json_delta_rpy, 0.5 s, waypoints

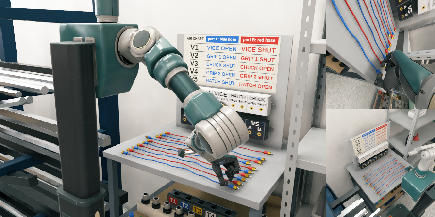R 299 -337 15, -1 -47 -88, 100 1 -1, 11, tips 18 28 106, 18 66 108, 6 43 75, -10 40 66, -21 39 60. Base. Camera -651 -737 562, 78 57 -26, 59 -81 0

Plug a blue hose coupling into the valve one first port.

{"arm": {"position": {"x": -0.6, "y": -2.9, "z": -12.0}, "rotation": {"roll": 0.0, "pitch": -0.1, "yaw": 0.0}, "grip": 0.11, "thumb": {"thumb_x": 0.0, "thumb_y": -0.1, "thumb_z": 0.0}, "index": {"index_x": -0.2, "index_y": -0.7, "index_z": 0.0}, "middle": {"middle_x": 0.2, "middle_y": 0.1, "middle_z": 0.4}, "ring": {"ring_x": -0.1, "ring_y": 0.2, "ring_z": 0.0}, "little": {"little_x": 0.2, "little_y": -0.1, "little_z": 0.0}}, "base": {"forward": -0.2, "left": 0.1, "turn_left": 0.0}}
